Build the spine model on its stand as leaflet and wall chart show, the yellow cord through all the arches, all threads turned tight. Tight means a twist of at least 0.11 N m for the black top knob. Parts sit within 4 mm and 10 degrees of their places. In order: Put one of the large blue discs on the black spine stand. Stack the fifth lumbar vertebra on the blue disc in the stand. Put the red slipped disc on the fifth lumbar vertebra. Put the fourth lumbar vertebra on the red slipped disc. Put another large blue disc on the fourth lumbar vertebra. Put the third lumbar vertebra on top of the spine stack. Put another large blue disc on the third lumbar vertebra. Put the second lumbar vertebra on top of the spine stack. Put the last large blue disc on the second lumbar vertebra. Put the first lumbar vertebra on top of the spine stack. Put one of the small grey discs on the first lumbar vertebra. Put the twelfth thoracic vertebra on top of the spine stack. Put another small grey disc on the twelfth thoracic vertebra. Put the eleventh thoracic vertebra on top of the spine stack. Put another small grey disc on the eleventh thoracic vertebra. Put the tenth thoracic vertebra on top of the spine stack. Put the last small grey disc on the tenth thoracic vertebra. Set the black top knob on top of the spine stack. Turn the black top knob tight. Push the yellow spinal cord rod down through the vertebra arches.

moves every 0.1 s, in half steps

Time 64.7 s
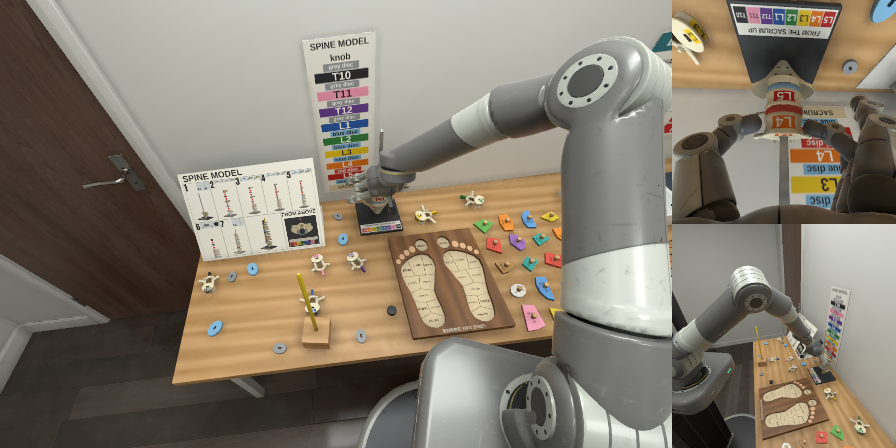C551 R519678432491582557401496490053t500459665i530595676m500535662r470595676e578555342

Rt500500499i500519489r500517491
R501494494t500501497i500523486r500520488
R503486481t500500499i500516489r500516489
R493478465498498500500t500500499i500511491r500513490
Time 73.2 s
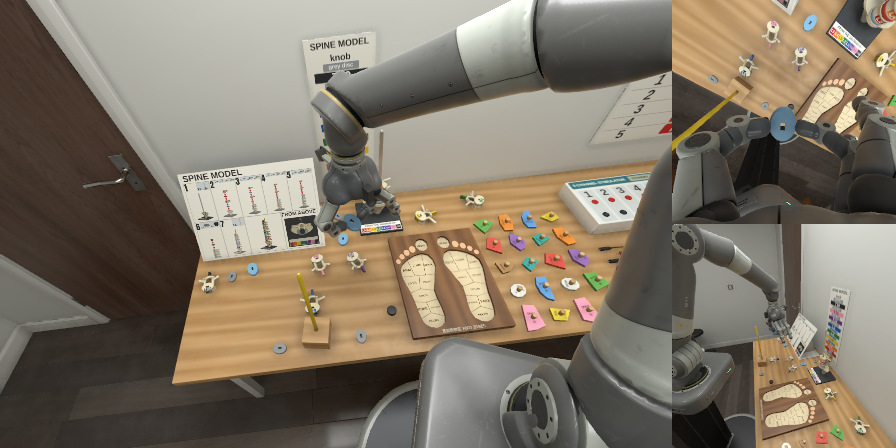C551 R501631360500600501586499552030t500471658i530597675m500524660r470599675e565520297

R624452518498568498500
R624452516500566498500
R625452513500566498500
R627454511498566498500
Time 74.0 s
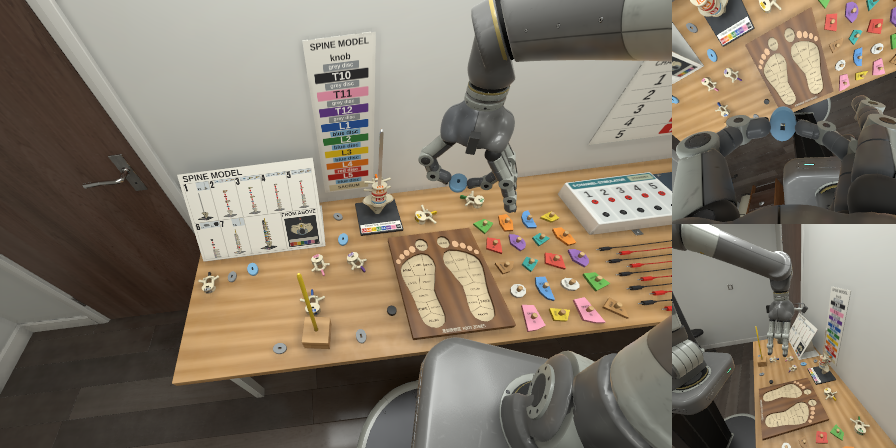C551 R555611365500600499591499458030t500471658i530597675m500524660r470599675e564514271

R630460502500560498500
R629462499500558498500
R629466497498558498500
R631466494498558498500
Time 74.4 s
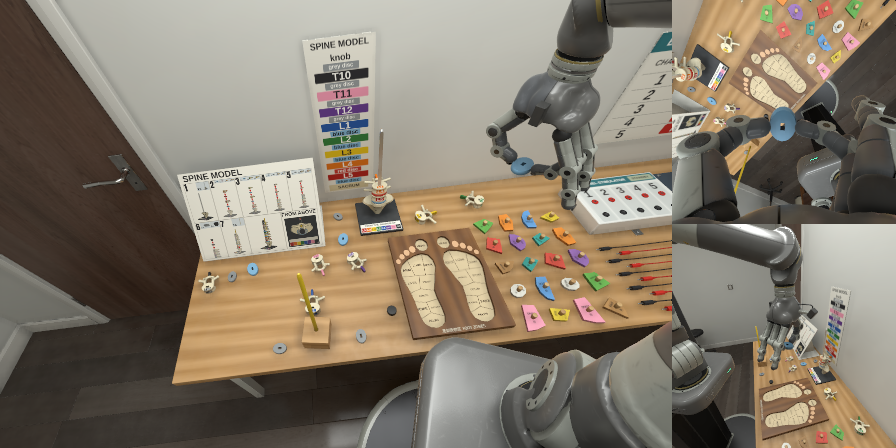C551 R583602365500600499563499422030t500471658i530597676m500524660r470599675e566514270

R630470490500556498500
R630472488500556498500
R629474486500556498500
R631478484500556498500
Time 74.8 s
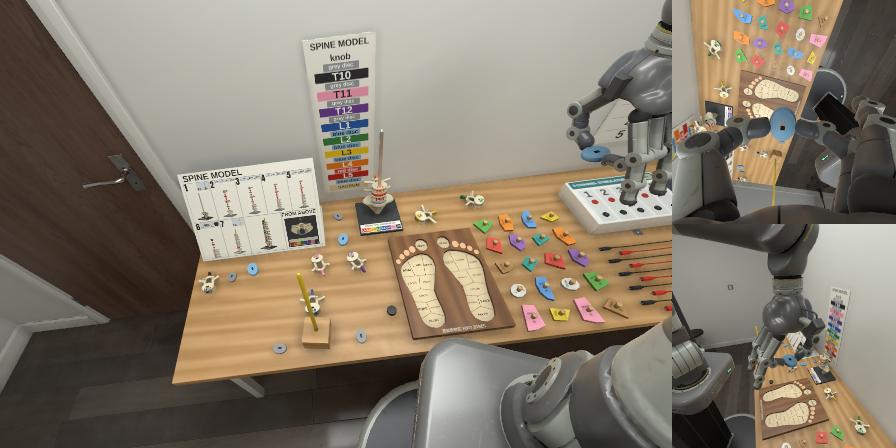C551 R612596362500600499524499403030t500471658i530597676m500524660r470599675e572515274

R630482480500554500500
R628482478500554500500
R628484478500556498500e556512524
R628488476500556498500e562516523
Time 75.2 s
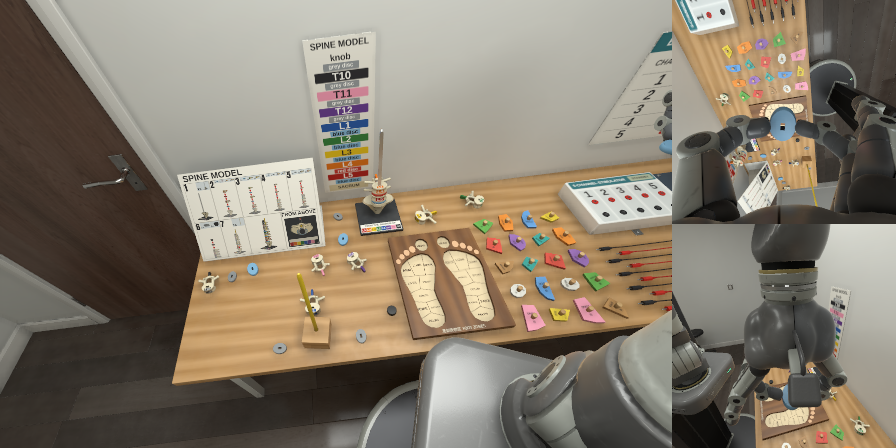C551 R640592358499600499482498402030t500471658i530597676m500524660r470599675e583517279

R630490474500554498500e564518525
R628490475500554498500
R627490473500554498500
R629492470500552498500
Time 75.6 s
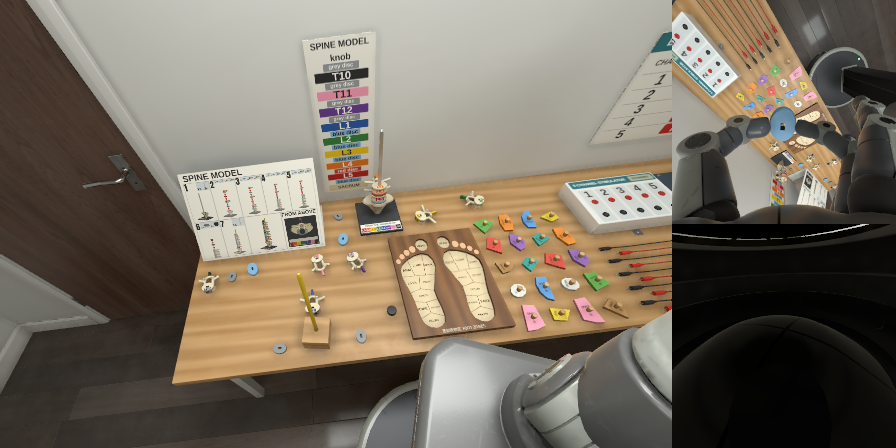C551 R669590352498600499443498418030t500471658i530597676m500524660r470599675e598522285

R625492473500550498500
R618492476500546498500
R602494480502540498500
R584494483502530498500
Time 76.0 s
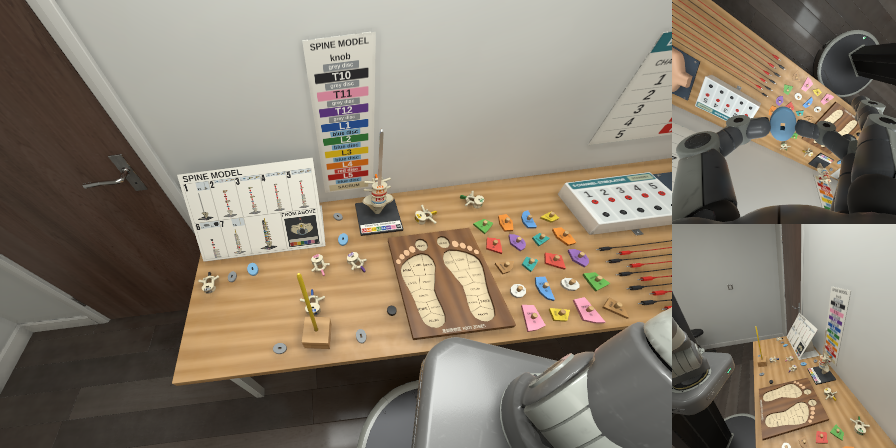C551 R694588346498600499418498443030t500471658i530597676m500524660r470599675e614532292

R561492489500520498500
R540494496500510498500
R520496499500504498500
hold
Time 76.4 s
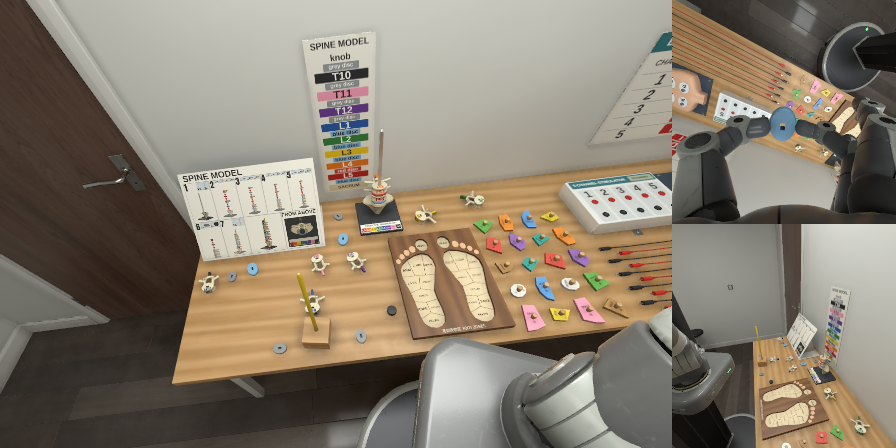C551 R704587345498600499412498452030t500471658i530597676m500524660r470599675e623539296

hold
hold
hold
B500500502
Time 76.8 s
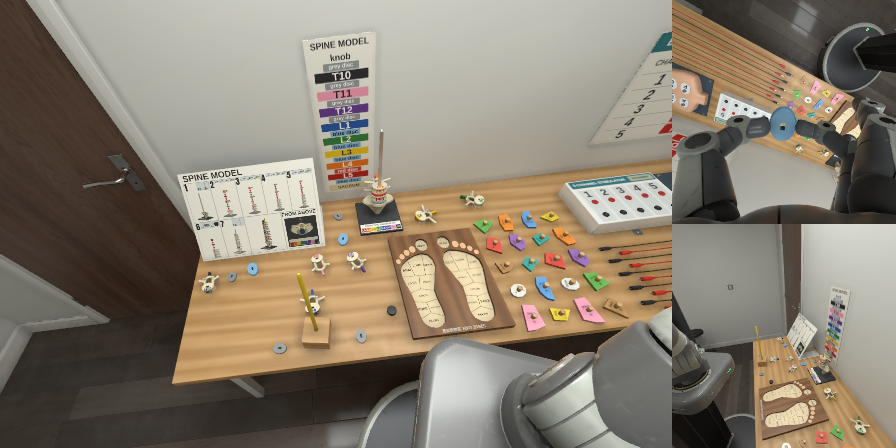C551 R704587345499600499412498452030t500471658i530597676m500524660r470599675e622538296

B500500508
B500500516
B500500525
R498500502 B500500534
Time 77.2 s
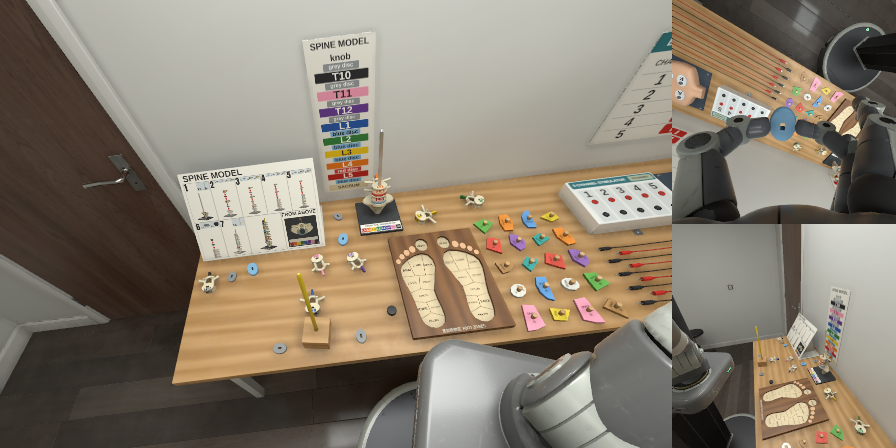C551 R701587349499600499414499449030t500471658i530597676m500524660r470599675e620538298

B500500541
R498500502 B500500548
B500500555
R498498502 B500500561
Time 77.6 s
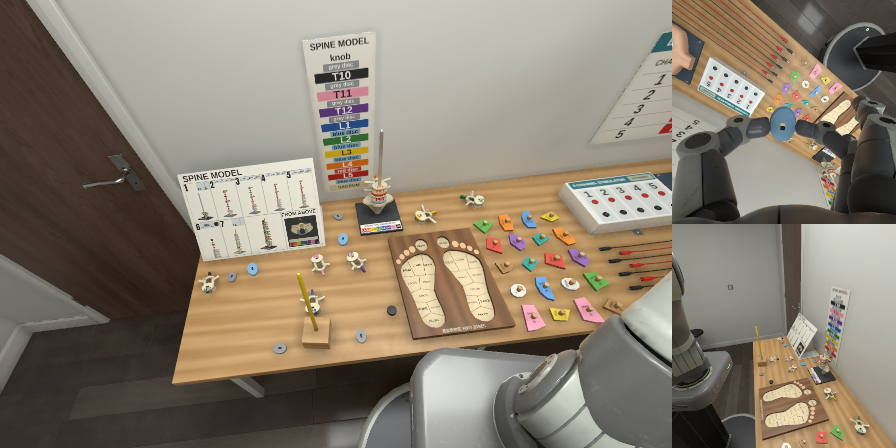C551 R687587367499600499422498438030t500471658i530597676m500524660r470599675e612539306

B500500567
R498500500 B500500572
B500500575
B500500577
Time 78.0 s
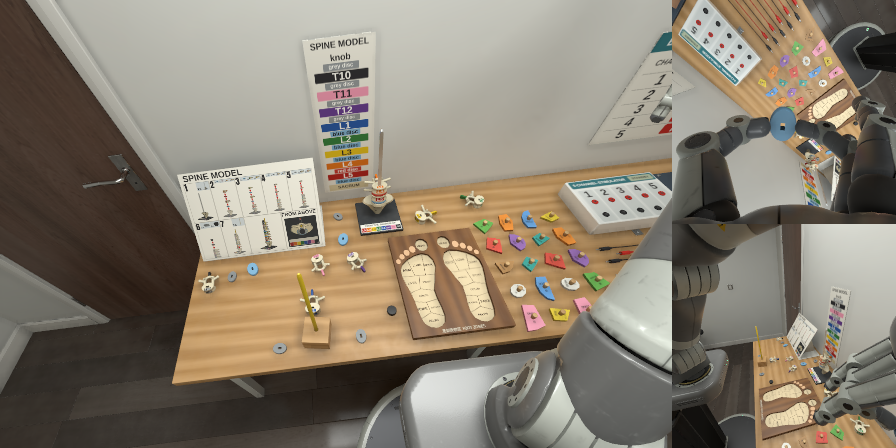C551 R659587391499600499436498423030t500471658i530597676m500524660r470599675e599539316

B500500580
B500500581
B500500582
B500500581
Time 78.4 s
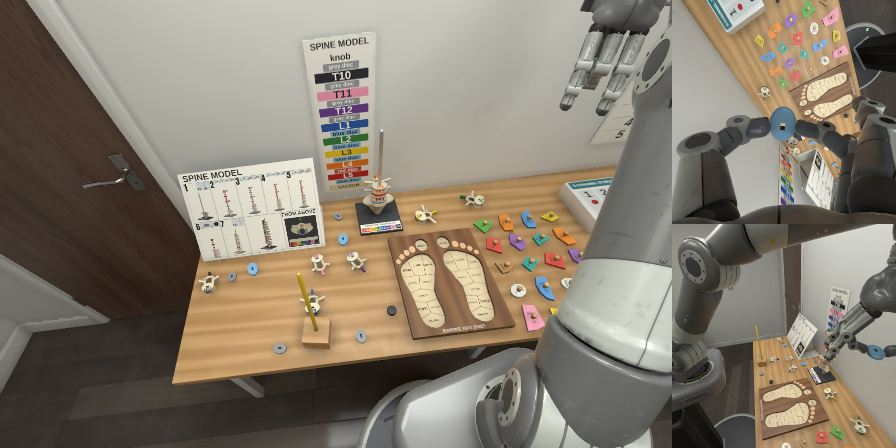C551 R616587412500600498460498408030t500471658i530597676m500524660r470599675e581539323

B500500579
B500500577
B500500573
R500498500500500502500 B500500569
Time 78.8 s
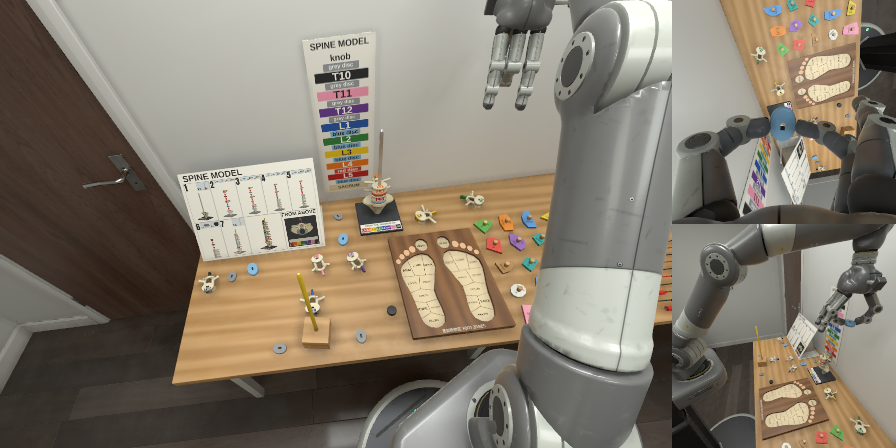C551 R581587419500600498480498402030t500471658i530597676m500524660r470599675e563539325

B500500564
R502500500 B500500558
B500500551
B500500544
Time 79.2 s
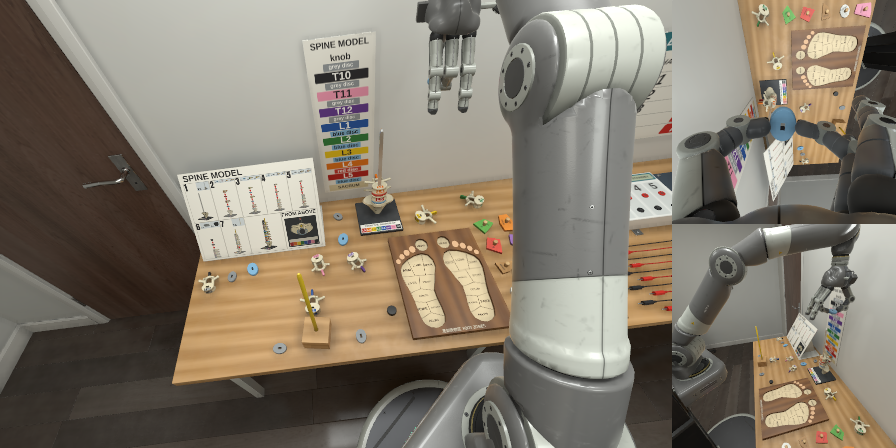C551 R549587420500600498499498400030t500471658i530597676m500524660r470599675e550539325

R502500500 B500500537
B500500529
R502500500 B500500521
B500500512
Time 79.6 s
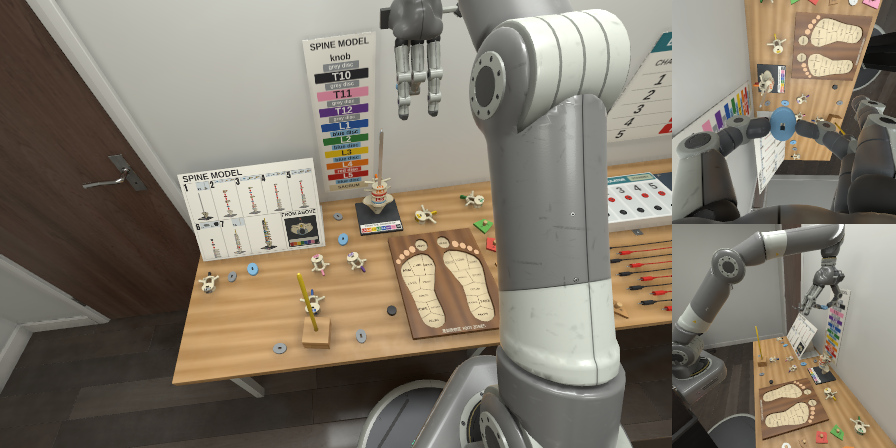C551 R530587417500600498510498400030t500471658i530597676m500524660r470599675e543539323

R504500499 B502500504
Re508500501 B512500499
R500500502 B527500496
B539500494
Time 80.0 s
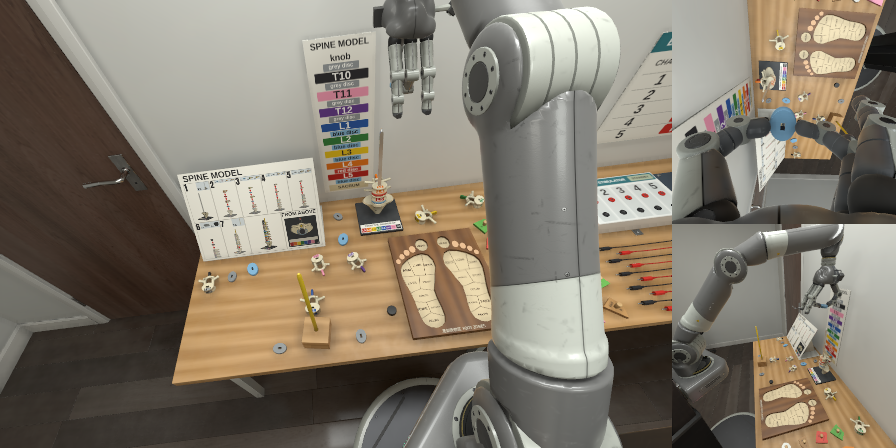C551 R527586420499600499510499401030t500471658i530597676m500524660r470599675e540539326

B541500494
B533500495
B518500496
hold
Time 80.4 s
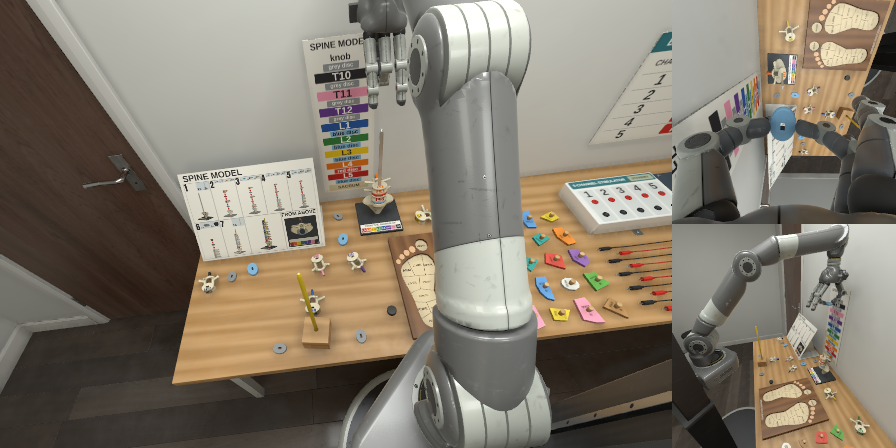C551 R517587431500600498509498400030t500471658i530597676m500524660r470599675e530539336

hold
hold
R496500501
hold
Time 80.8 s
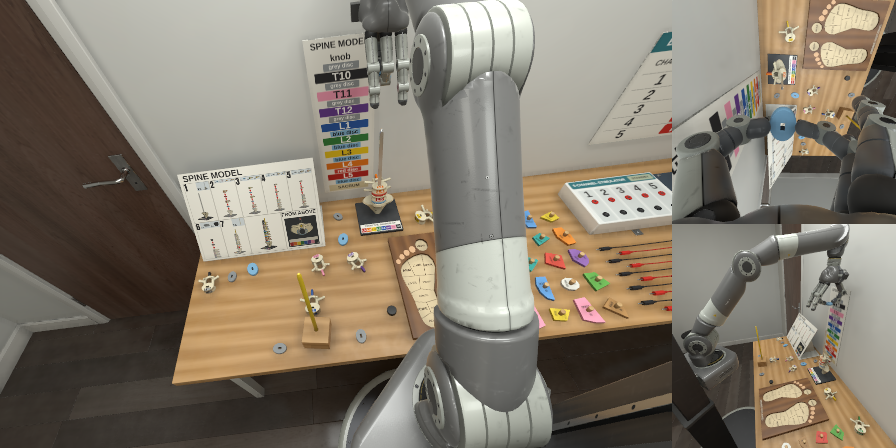C551 R517587430500600498509498400030t500471658i530597676m500524660r470599675e530539336

hold
hold
hold
R500502500
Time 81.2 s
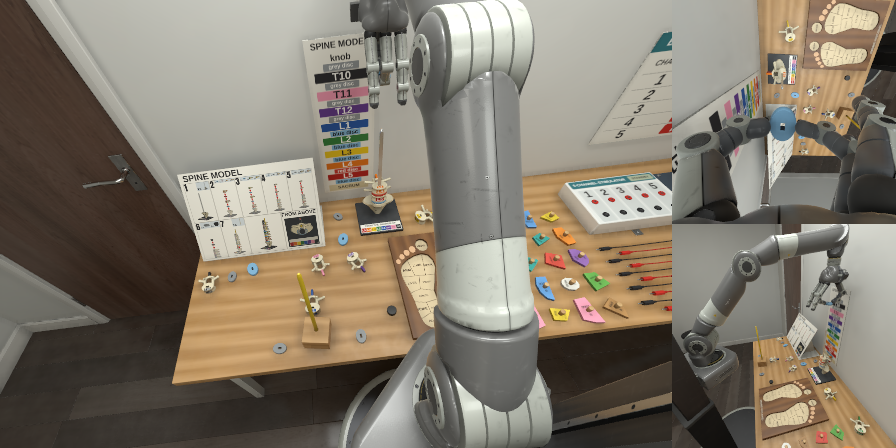C551 R517587430500600498509498400030t500471658i530597676m500524660r470599675e530539336

R500512500e500512500
R500526500e500528500
R500542500e500538498
R500550500e501538496
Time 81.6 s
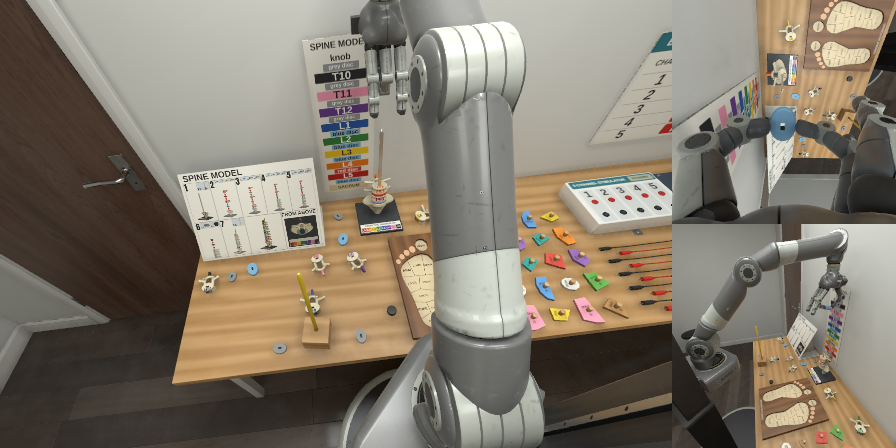C551 R517594430500600498509498400030t500471658i530597676m500524660r470599675e530544336

R500546498e502538498
R500540500e500540500
R500538500e500540500
R500538500e500540500
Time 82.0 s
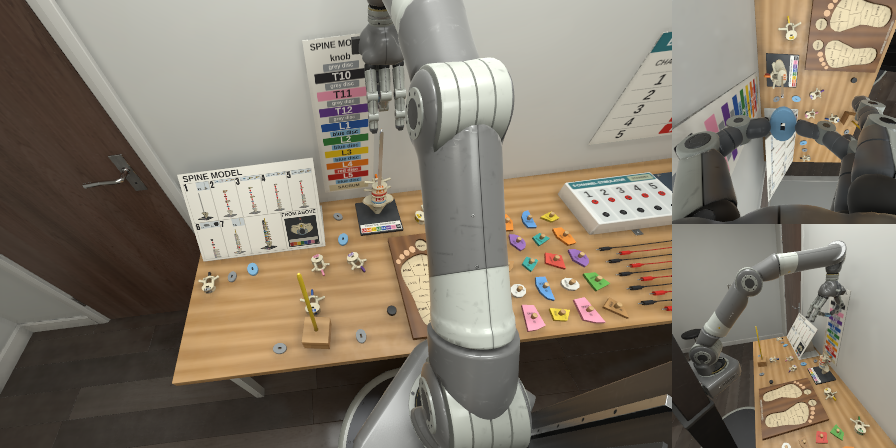C551 R517603430500600498509498400030t500471658i530597676m500524660r470599675e530552335

R500530500e498542502
R500516498e498532502
hold
R500498500
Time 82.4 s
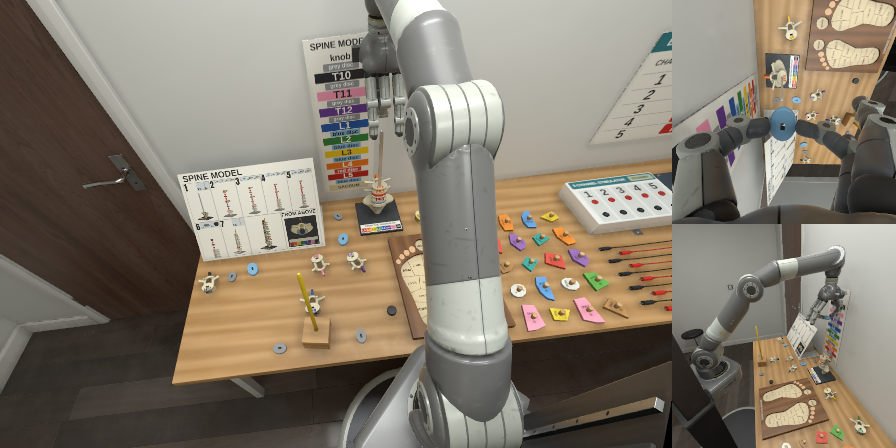C551 R517606430500600498509498400030t500471658i530597676m500524660r470599675e530559336

hold
hold
R511496504
R521490507500498500500
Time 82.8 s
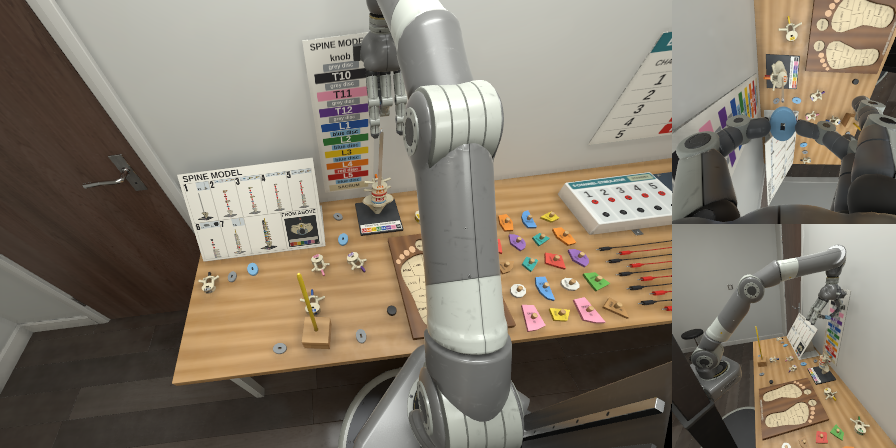C551 R519605431500600498509498400030t500471658i530597676m500524660r470599675e530559336

R527488494500494500500
R525490478500490500500
R517488467500490500500
R507494469
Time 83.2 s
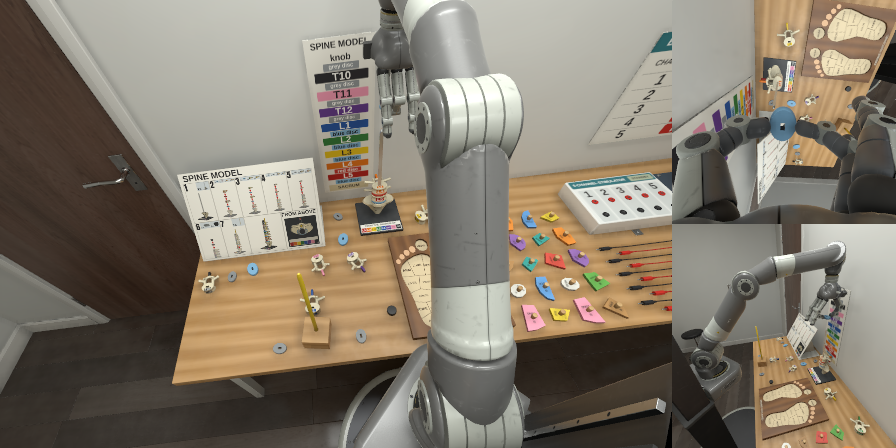C551 R524603426500600499515499401030t500471658i530597676m500524660r470599675e532555332

R493506479500502500500
R478512489500508500500
R467514511500508500500
R466510531500508498500
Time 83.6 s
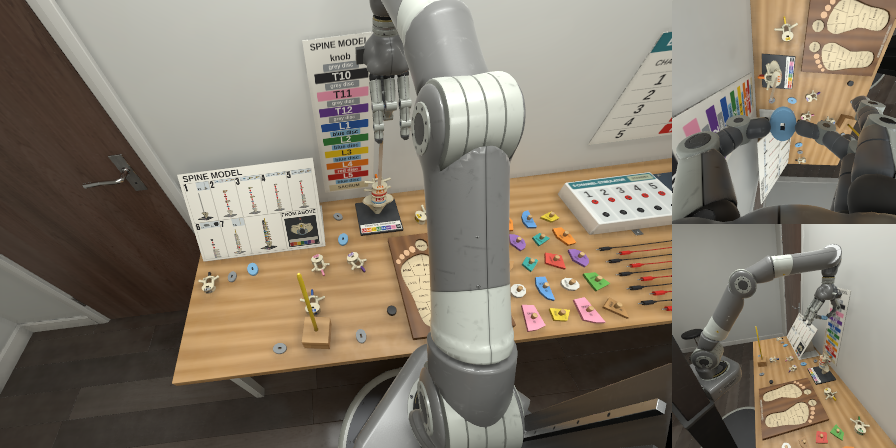C551 R519605425499600499511499401030t500471658i530597676m500524660r470599675e531554330

R483508533
R499504522500502500500
R507500509
hold
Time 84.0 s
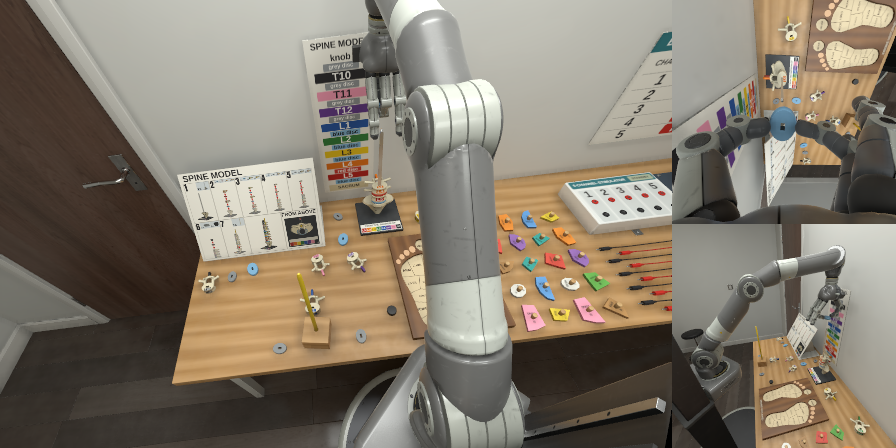C551 R518606430500600498509498400030t500471658i530597676m500524660r470599675e529559336

hold
hold
R500498500
hold
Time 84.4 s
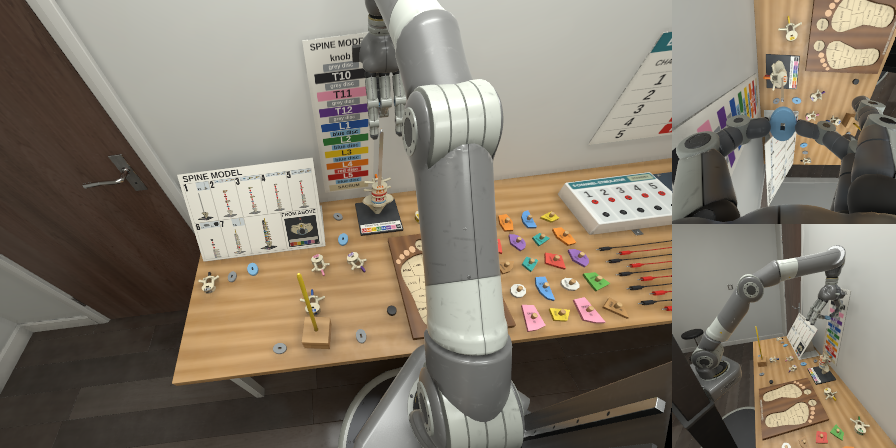C551 R518606430500600499509499400030t500471658i530597676m500524660r470599675e529559336

hold
hold
R504512499500500502500
R506526501502498502500
R509542503502496502500
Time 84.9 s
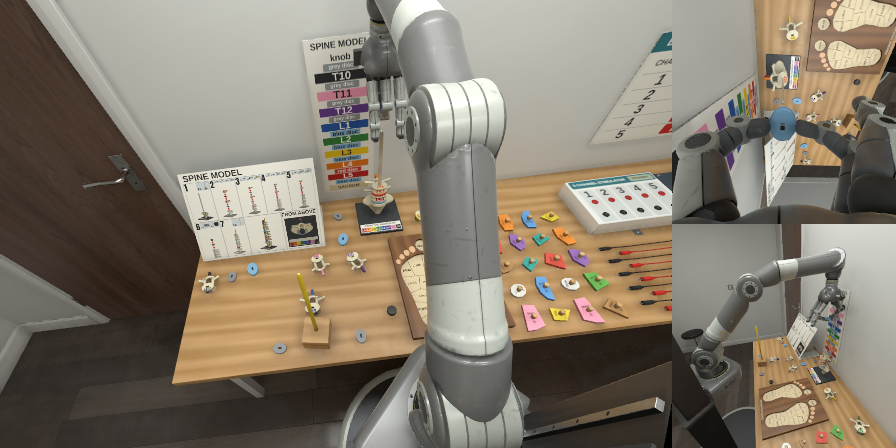C551 R518609431499600499509499400030t500471658i530597676m500524660r470599675e530558335

R508552501503496504500
R506552501
R504540499
R502526500502500500500
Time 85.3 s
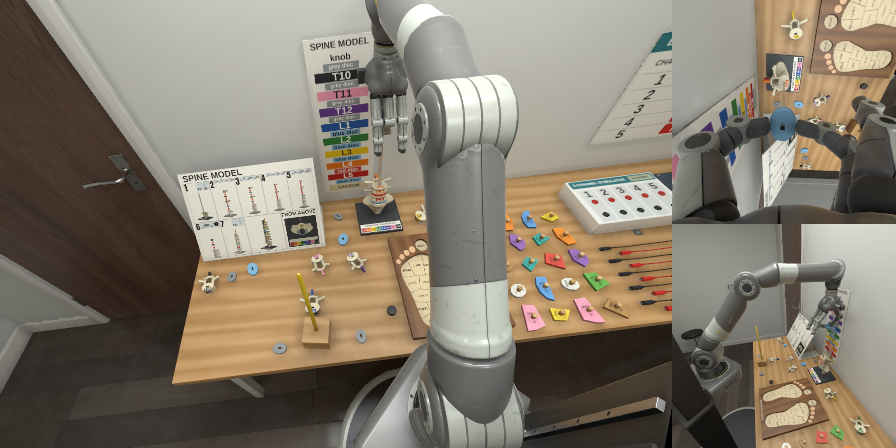C551 R520620431498600500511500401030t500471658i530597676m500524660r470599675e532556333

R500516500e510496497
hold
R500502500
hold
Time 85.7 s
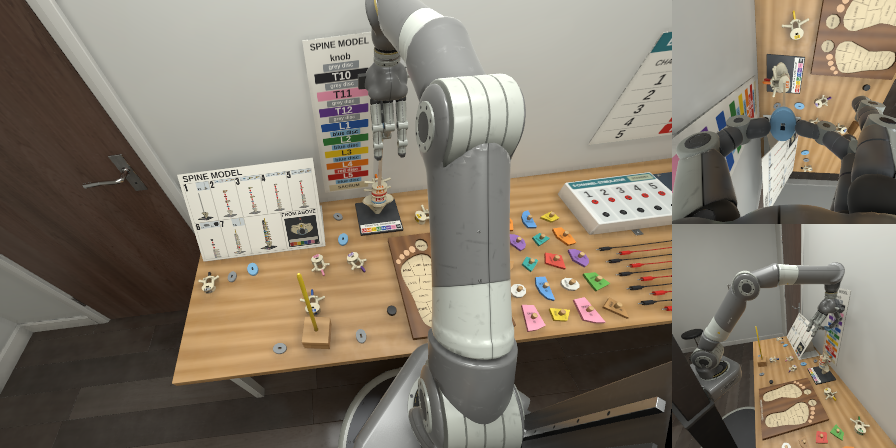C551 R520622431498600501511501401029t500471658i530597676m500524660r470599675e533556332

hold
R500508500
R500520500500500502500
R500530500500500510500
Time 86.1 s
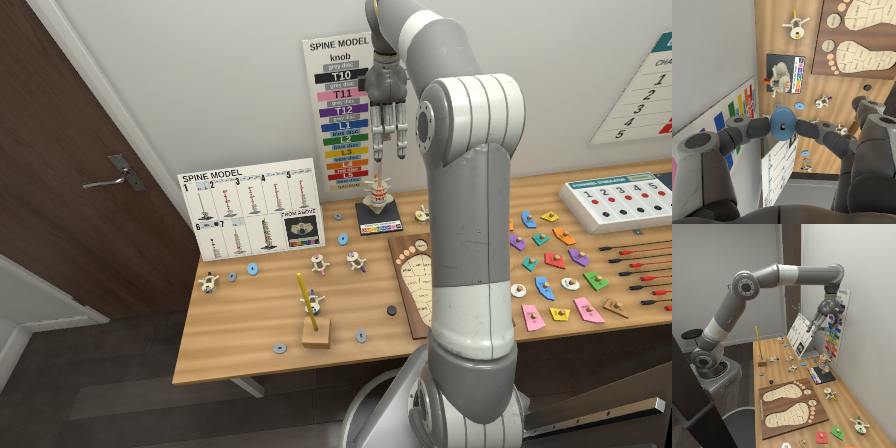C551 R520623431498600501511501401029t500471658i530597676m500524660r470599675e533555332

R502534500497500519500
R502538500496500529500
R500542500496500537500
R500544500496498543500
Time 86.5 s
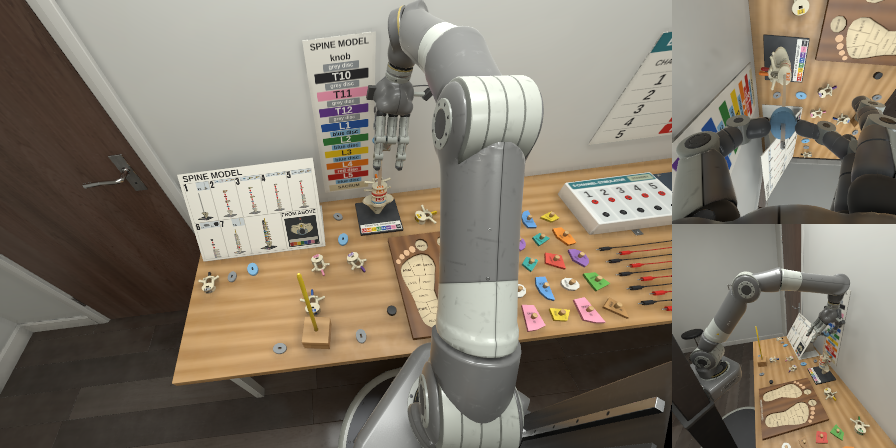C551 R519632431478597498511500401028t500472658i530597676m500523660r470599675e540557334

R502544502496498543500
R502546500494500541500
R500546500496500537500
R498546500496500525500
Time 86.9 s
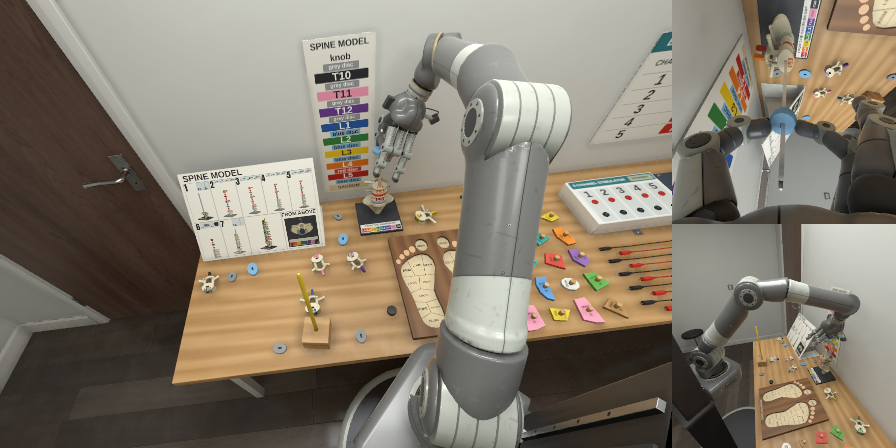C551 R519641431450586495511501401028t500472657i530597676m500524660r470599675e551561337

R498546500498500514500
R498558498
R498572498e515520518
R498584500
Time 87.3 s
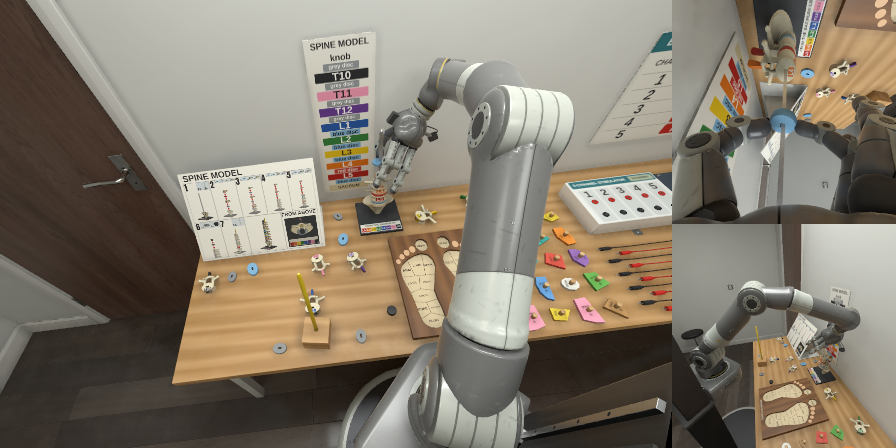C551 R519652431444583494511501401028t500472657i530597676m500524660r470599675e554565340

R498586500
R498576498
R498562498
R498544500
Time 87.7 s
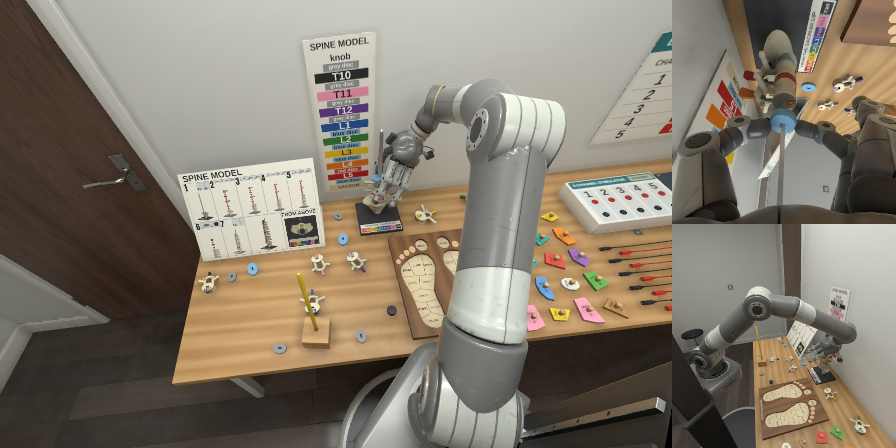C551 R519668431444583495511501401028t500472657i530597676m500524660r470599675e555570344

R498528500500498500500
R498516498
hold
hold
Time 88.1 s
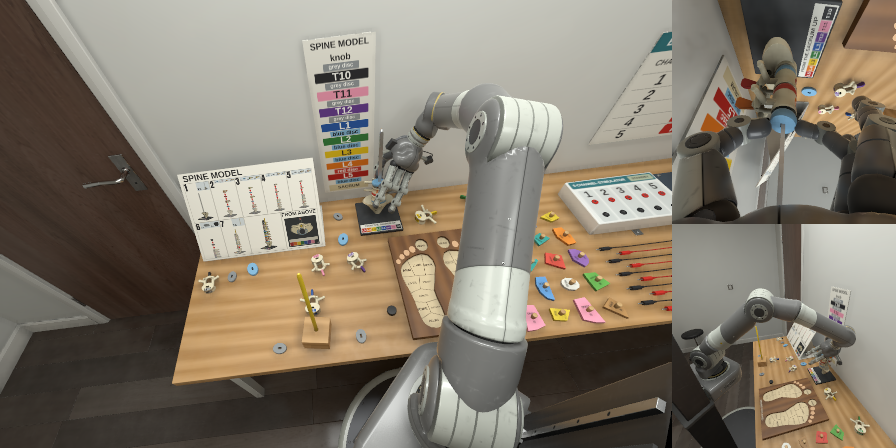C551 R519671431444583495512501401028t500472657i530597676m500524660r470599675e556571345

Rt500502500m500495498
R496506501t500501500m500498500
Rt500499500m500501500
Rt500497500m500502500
R498502500t500496500m500503499
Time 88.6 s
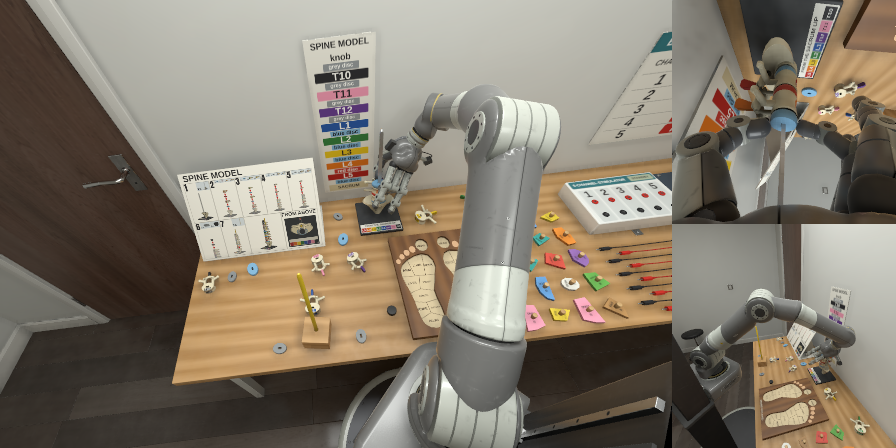C551 R519672431444583494512501401031t500471657i530597676m500526660r470599675e556572346

Rt500495500m500504500
Ri500514492m500507500r500513493
Rt500497501i500518489m500505501r500516490
Ri500521486m500503500r500515490
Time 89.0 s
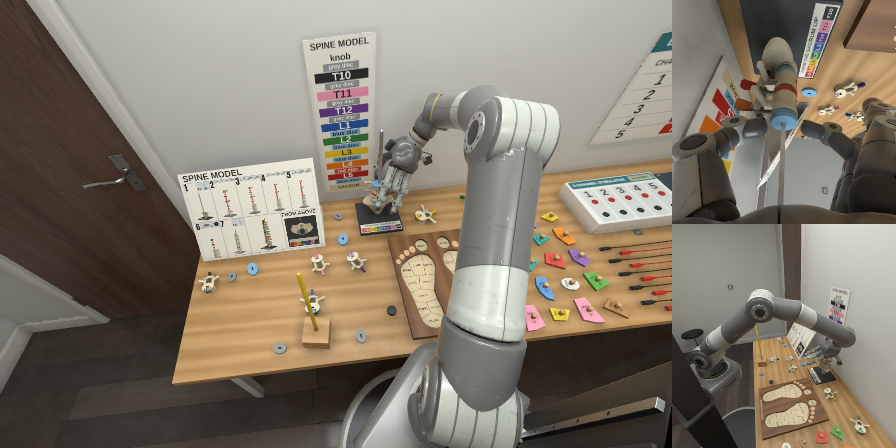C551 R519672431444583494512501401041t500467657i530610668m500531660r470611668e556572346

R502498500t500497501i500515489m500502500
R512490502t500493506i500510492m500507506r500507495
R526480500500498498500t500493506i500506495r500508494
R547470491499488492500t500495505r500513489
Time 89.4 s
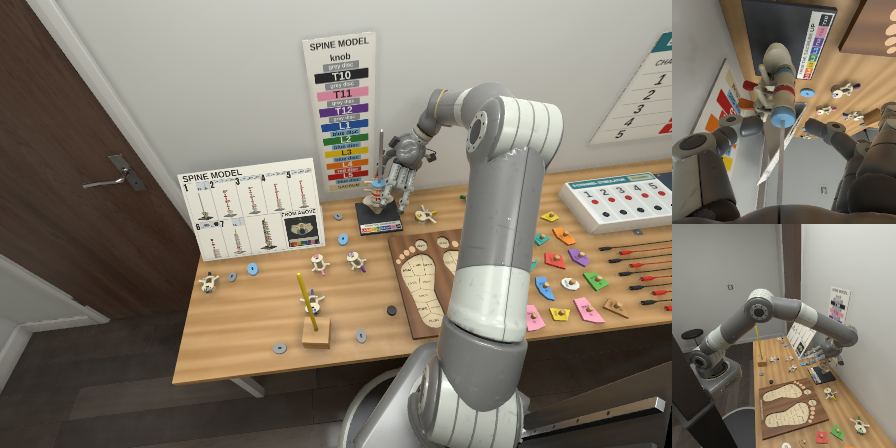C551 R521670431444583494512501401053t500461662i530622659m500537665r470615665e556571345

R562464480502474486500r500509492
R567470474505454479500t500499501i500501499r500505496e502498498
R566484470506434473500r500505496e495506507
R563502476508422472500e488512514
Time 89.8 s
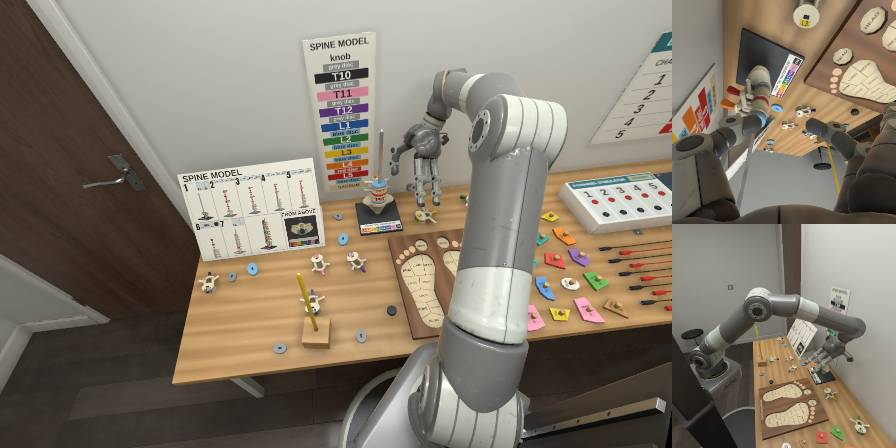C551 R538664425465592480551500414056t500459665i530624657m500539666r470623658e556570344

R560516485509416476500r500502498e486514516
R557524489511414480500r500502498e489510510
R553526492514414484500e494496499
R549528492514412488500
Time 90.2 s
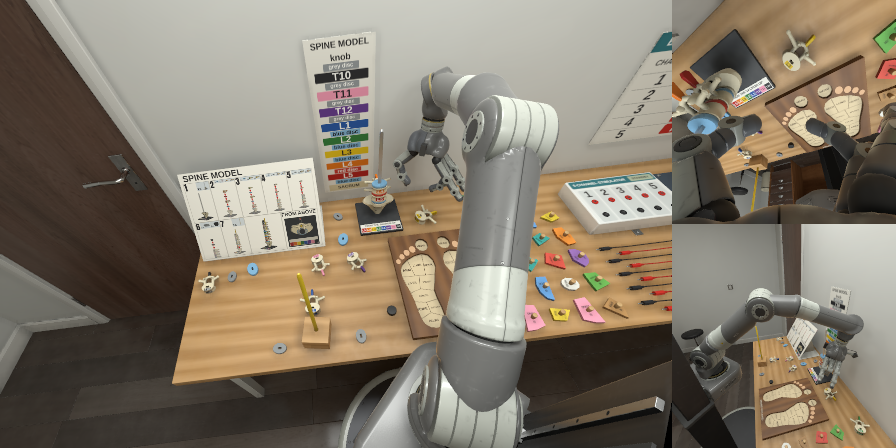C551 R549668423490596475589497454056t500459664i530624657m500539666r470623659e555571346

R544528495517410491500
R534534497516410496500
R526534496514410498500
R518536497514410500500e525482476
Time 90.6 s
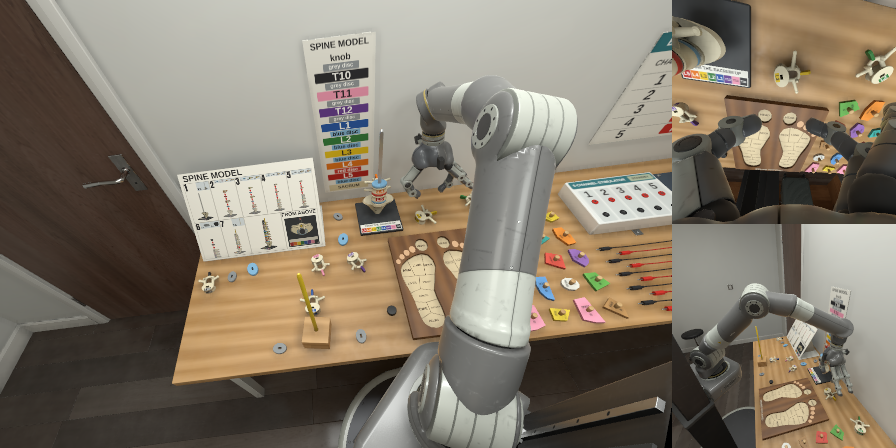C551 R558677422508599488595496529056t500459664i530624657m500539666r470623659e556567341

R514538500512410502500e531488479
R508540501510410502500e532494483
R502542502509408505500e537502488
R498542502505408505500e541510492
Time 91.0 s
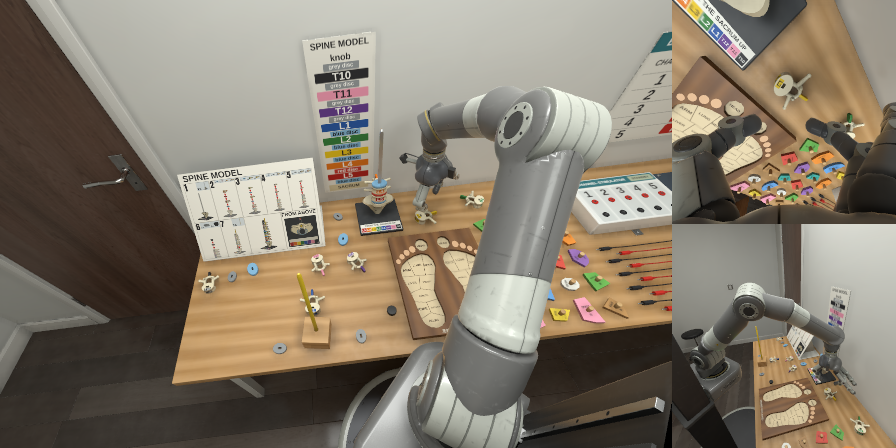C551 R560686423509600501553494584056t500459664i530624657m500539666r470623659e564566338

R499544504505410507500
R495546507503410508500
R493544507503412506500
R489538510501426506500
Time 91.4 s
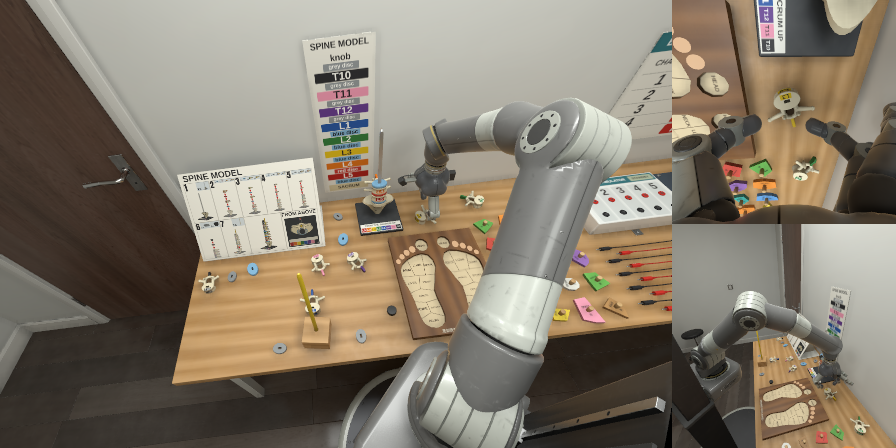C551 R558695424501600507489493599056t500459664i530624657m500539666r470623659e573571338

R491532509501442504500e534538513
R492524511501462504500e524530511
R493516509500480502500e510520511
R495508505500492500500
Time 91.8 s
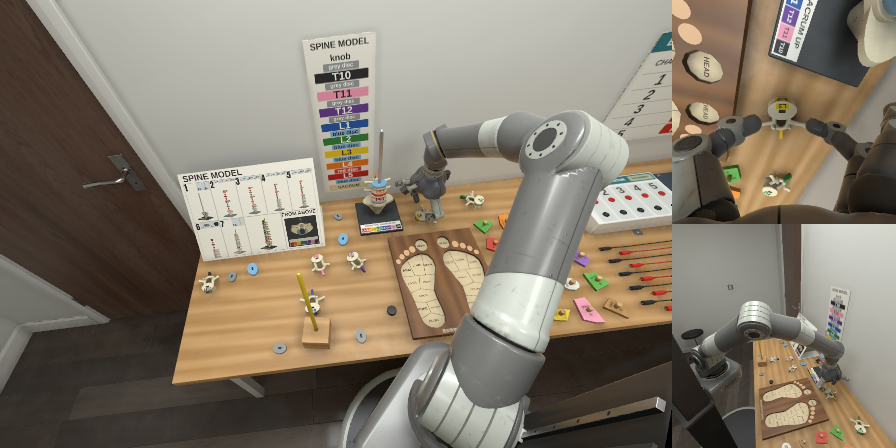C551 R556700427498600506464493593056t500459664i530624657m500539666r470623659e578578341

R498502502
hold
hold
R500512500498500498500
R500528502493500497500
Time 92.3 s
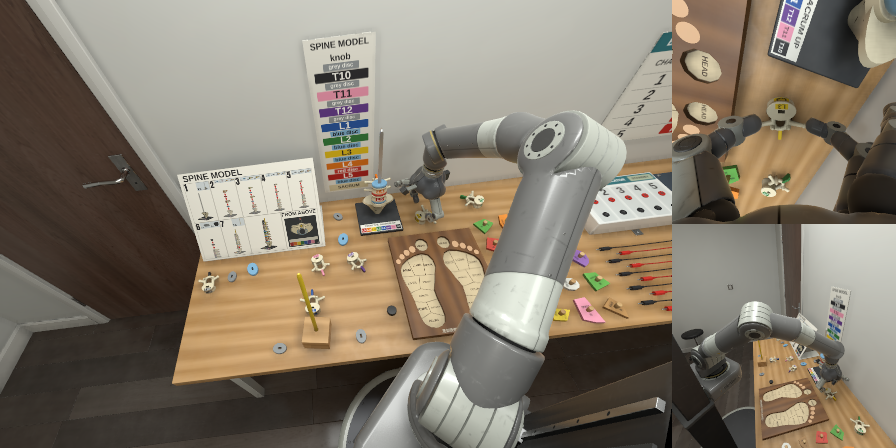C551 R556701427498600506464494593056t500459664i530624657m500539666r470623659e577579342

R500542502493502497500
R500546500496502499500
R500536498
R500524500
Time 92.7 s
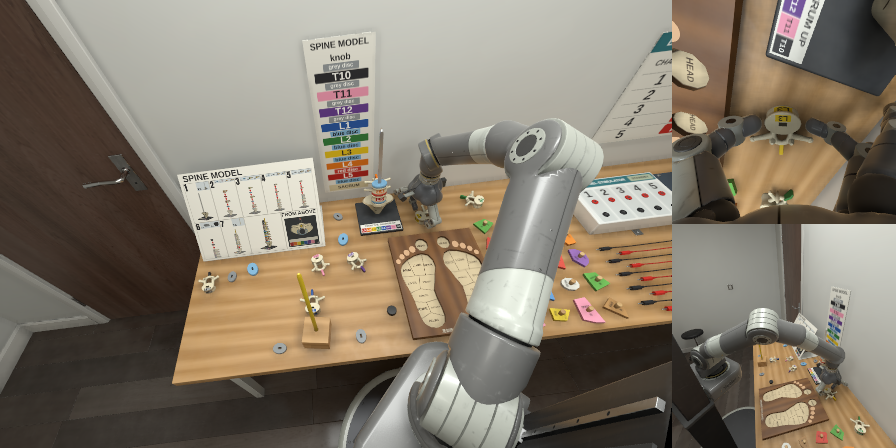C551 R556709427499600502465498594056t500459664i530624657m500539666r470623659e576584347

R500510500500500500500
R500502500
hold
hold
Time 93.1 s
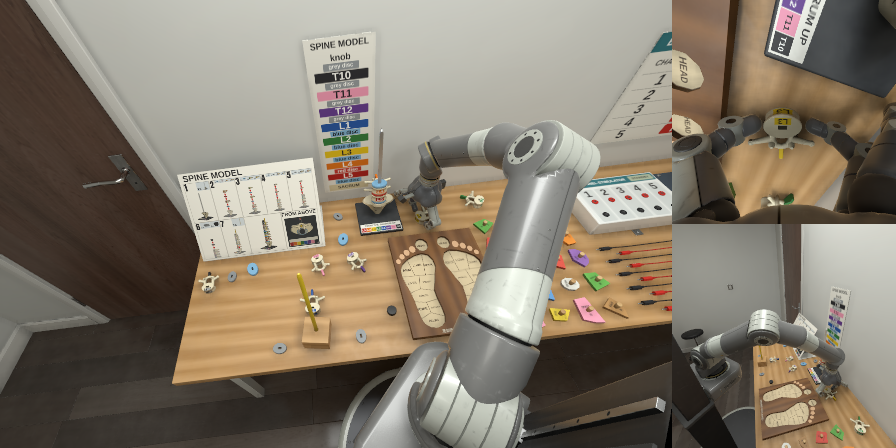C551 R556711427499600502465498594056t500459664i530624657m500539666r470623659e576585347

R500504500t500509494m500491494r500502498
R500508500t500512494m500488494
R500508500m500489495
R500506500t500501501m500503501
